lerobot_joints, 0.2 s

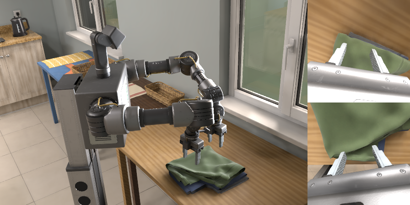R joints 94 6 -110 108 -67 0 -33, 423 -44 885, -5 4 -100, 69 -72 -6, 66. L joints 96 6 -121 82 -65 8 30, 563 115 869, 3 8 -100, 69 -72 -4, 60. Torso joints 749. Base. Camera 343 -1392 1836, -5 90 -43, 100 2 -8
{"right_j1.pos": 94.2, "right_j2.pos": 6.4, "right_j3.pos": -110.4, "right_j4.pos": 108.1, "right_j5.pos": -67.2, "right_j6.pos": 0.4, "right_j7.pos": -33.0, "right_grip.pos": 60, "left_j1.pos": 96.2, "left_j2.pos": 6.3, "left_j3.pos": -121.0, "left_j4.pos": 81.8, "left_j5.pos": -64.6, "left_j6.pos": 7.6, "left_j7.pos": 29.6, "left_grip.pos": 55, "t1.pos": 749.1, "forward.pos": 0.0, "left.pos": 0.0, "turn_left.pos": 0.0}

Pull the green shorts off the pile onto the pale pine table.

{"right_j1.pos": 92.3, "right_j2.pos": -1.1, "right_j3.pos": -110.1, "right_j4.pos": 109.9, "right_j5.pos": -69.6, "right_j6.pos": -3.8, "right_j7.pos": -20.3, "right_grip.pos": 60, "left_j1.pos": 96.3, "left_j2.pos": 10.9, "left_j3.pos": -120.6, "left_j4.pos": 91.6, "left_j5.pos": -62.5, "left_j6.pos": 1.4, "left_j7.pos": 30.1, "left_grip.pos": 55, "t1.pos": 749.1, "forward.pos": 0.0, "left.pos": 0.0, "turn_left.pos": 0.0}
